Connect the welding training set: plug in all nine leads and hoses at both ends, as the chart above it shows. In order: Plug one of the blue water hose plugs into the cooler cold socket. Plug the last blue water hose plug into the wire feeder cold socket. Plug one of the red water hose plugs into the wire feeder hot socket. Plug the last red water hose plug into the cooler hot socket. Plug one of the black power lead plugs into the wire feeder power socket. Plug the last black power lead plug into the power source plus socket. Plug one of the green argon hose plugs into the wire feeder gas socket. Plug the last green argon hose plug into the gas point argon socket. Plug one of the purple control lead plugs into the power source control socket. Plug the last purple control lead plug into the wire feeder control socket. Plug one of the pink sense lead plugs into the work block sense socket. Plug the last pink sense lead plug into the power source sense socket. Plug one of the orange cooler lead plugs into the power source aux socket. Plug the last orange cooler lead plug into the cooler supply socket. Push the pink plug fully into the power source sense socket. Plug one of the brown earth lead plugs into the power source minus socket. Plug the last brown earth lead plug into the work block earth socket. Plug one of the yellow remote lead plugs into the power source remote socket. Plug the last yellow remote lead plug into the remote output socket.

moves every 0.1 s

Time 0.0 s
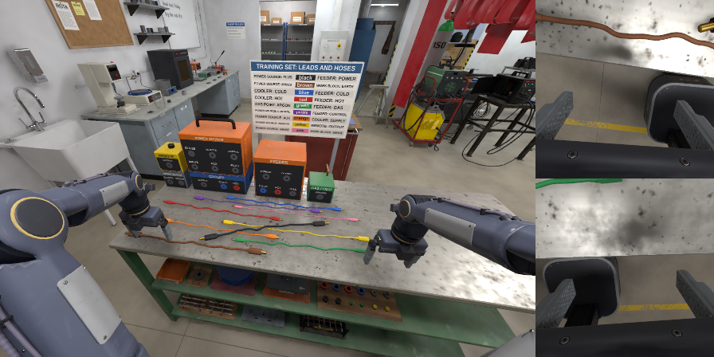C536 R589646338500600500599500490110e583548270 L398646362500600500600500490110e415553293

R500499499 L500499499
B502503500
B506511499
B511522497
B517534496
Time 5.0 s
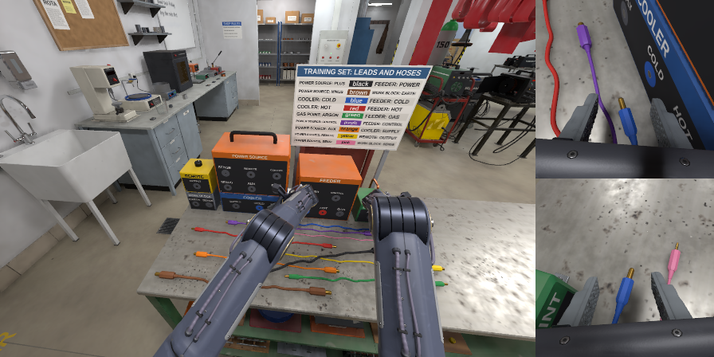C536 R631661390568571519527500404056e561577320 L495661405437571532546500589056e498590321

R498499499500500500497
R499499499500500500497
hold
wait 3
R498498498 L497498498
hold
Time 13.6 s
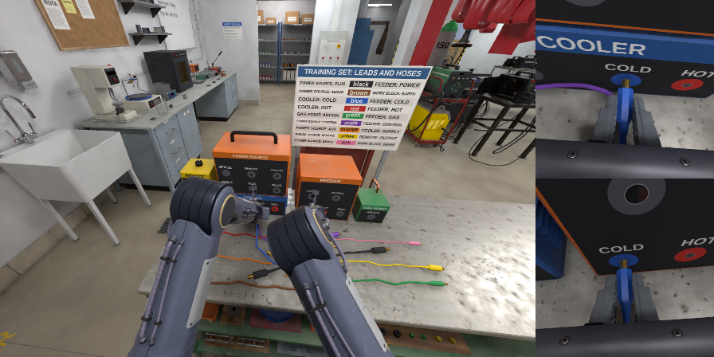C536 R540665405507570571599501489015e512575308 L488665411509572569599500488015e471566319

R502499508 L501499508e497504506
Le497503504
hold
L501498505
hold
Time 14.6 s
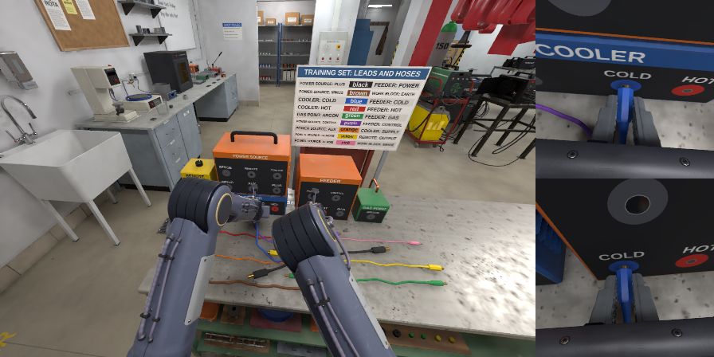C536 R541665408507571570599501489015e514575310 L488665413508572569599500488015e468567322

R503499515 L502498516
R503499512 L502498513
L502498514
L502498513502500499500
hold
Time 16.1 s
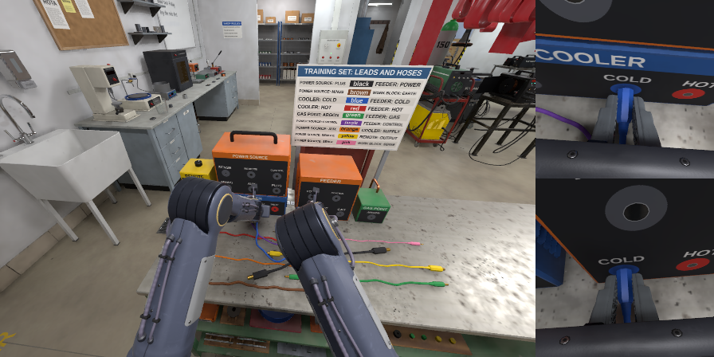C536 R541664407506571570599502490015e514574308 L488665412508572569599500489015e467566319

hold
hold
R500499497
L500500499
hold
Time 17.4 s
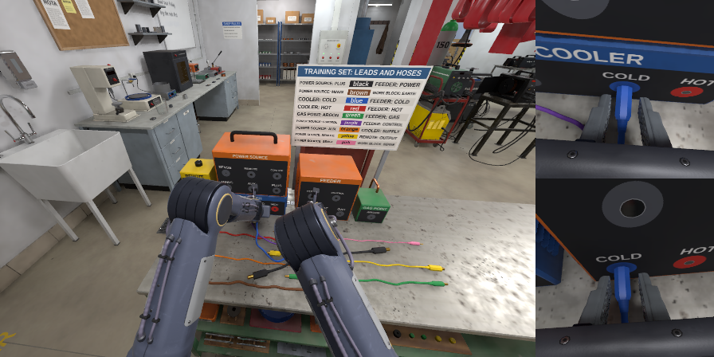C536 R541665407507571570599502489029e514574308 L488665412508572568599500489029e468566320

hold
hold
R500494495 L499495495
R500489490 L499490490
R500485481 L497485482
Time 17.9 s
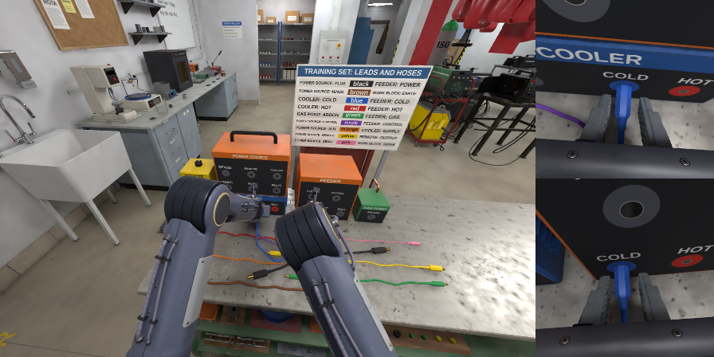C536 R541663405507571570599502489029e514572307 L488663411508572569599500489029e467564318

R501484473 L495484474e507482478
R502484466 L491485466e501479475
R503487462 L490487462e479479480
R503490455e485487472 L486490457
R504493450e480490469 L484493452
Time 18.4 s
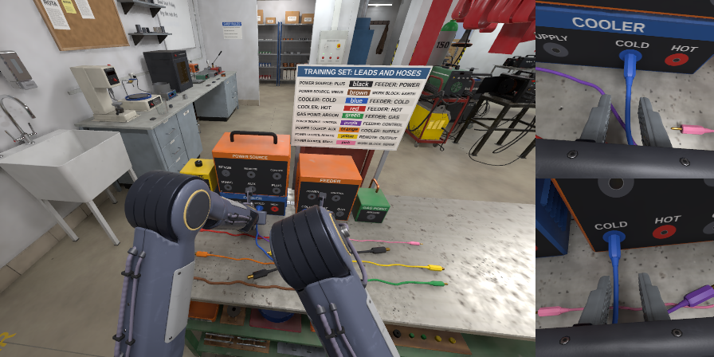C536 R542656388506571570599502489029e511562294 L484656394508572569599500489029e459553307

R505494445e480492467 L484495448
R506495444e483493467 L484495447
R506496449e487494469 L484496451500499501500
R507497454500502500500e490495472 L483497456500498501500
R509498465500505500500e493496479 L482498468500495500500
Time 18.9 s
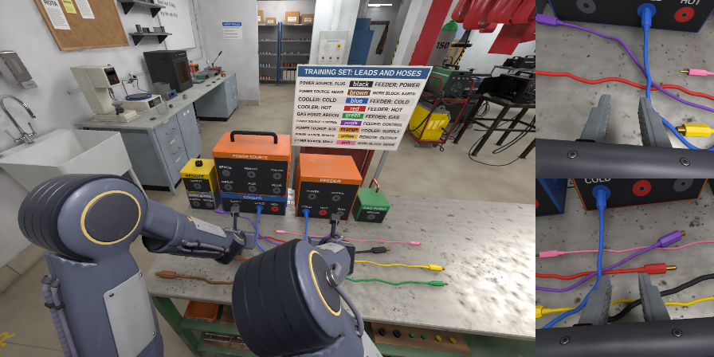C536 R545653361507571570599502488029e502559277 L475653369507572569599500490029e444546295

R511499479499509500500e495498487 L479499483500492500500
R513501495499512500500e499500497 L477501500499488500500
R515503507500516500500 L474502513499485500500
R515503514500518500500 L475502521500484501500
R515503517500518500500 L474503523501482501500
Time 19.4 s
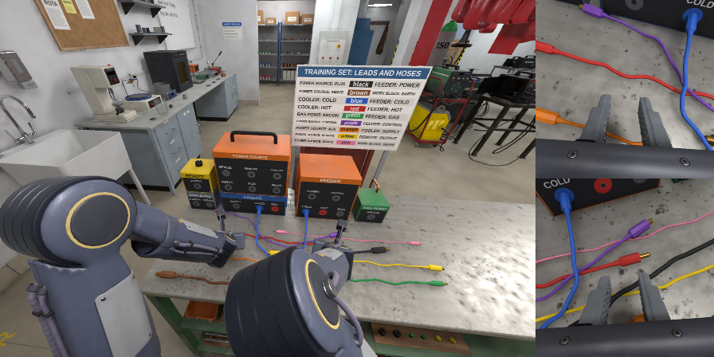C536 R551654358521571567595502468029e502558276 L464654368494572569600500509029e443546295

R515503516500518500500 L474503522501482501500
R514503514500519500500 L474502520500482500500
R512503512500519500500 L475502518500482500500
R511503510500518499497 L476502517501482500497
R511503509500518499500 L476502516501482501500
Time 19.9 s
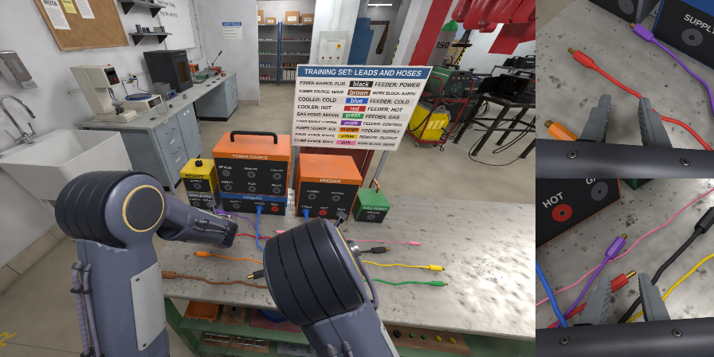C536 R558656366542572556579502439029e510557285 L450656379472572563592501540029e448550302

R510503508500519500500e513504520 L476502515500482501500
R508503507500519500500 L478502513500482500500
R507502506500519500500 L479502511501482500500
R505503504500519500500 L480502510501482500500
R504503503500519500500 L481502509501482501500
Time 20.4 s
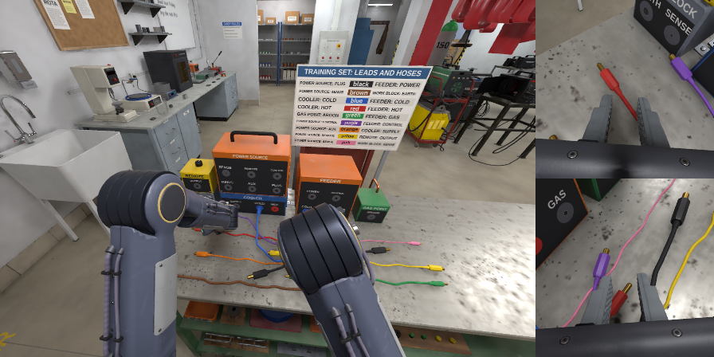C536 R562657370559571538553501415026e514561295 L438657387452571551573500568026e452555310

R502503503500518500500 L482502508500483501500
R500503502500518500500 L483503507500483500500
R499503501499518500500 L485502505501482500500
R497503501500519500500 L486502504501482500500
R496503500500518499500 L488502504500483500500
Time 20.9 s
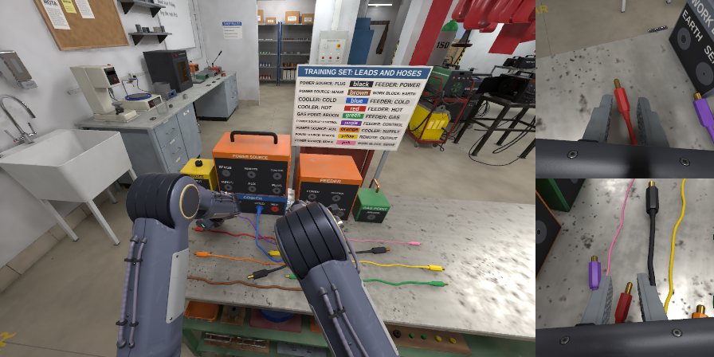C536 R562660372569572513518500402026e514569303 L429659391437571531545500590026e453562318

R493503499500518499500 L489503504500483501500
R492503500500517500500 L492503503501484501500
R493502500500515500500 L494502501501486500500
R495501499500511500500 L495500500500489500500
R497501498500508500500 L496500500500492500500
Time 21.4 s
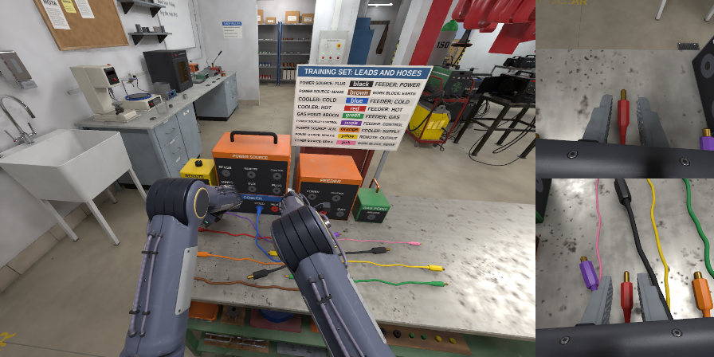C536 R558661372570571493490500401026e513577310 L424661393431571513519500598026e455569325

R499500499
hold
R500499499500500500500
hold
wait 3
L501498500
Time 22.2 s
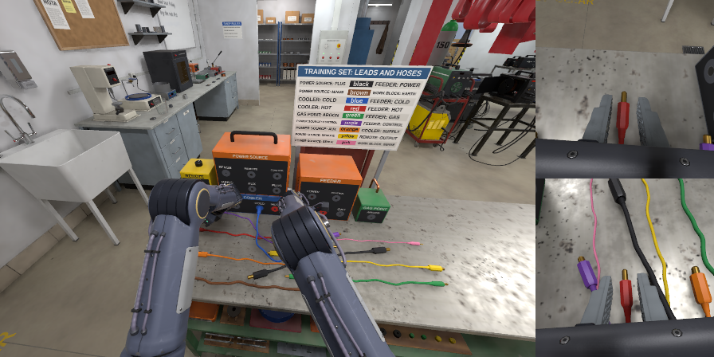C536 R558661372570571490486500401026e513578311 L424661393430571511516500599026e455570326

hold
hold
R501500499 L500500499500499500500
R501502499 L500502499
R501506499 L500506498
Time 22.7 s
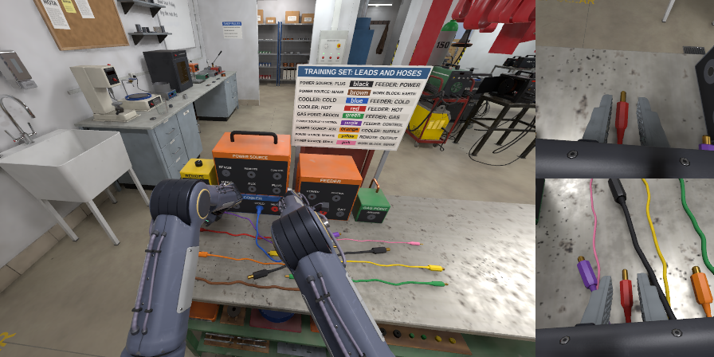C536 R558662372570571490486500401026e513578311 L424662394430571511515500599026e455571326

R501510499 L500510498
R502513499 L499514499
R502515499 L499516499
R501515500 L500515499
R500515499 L500515498
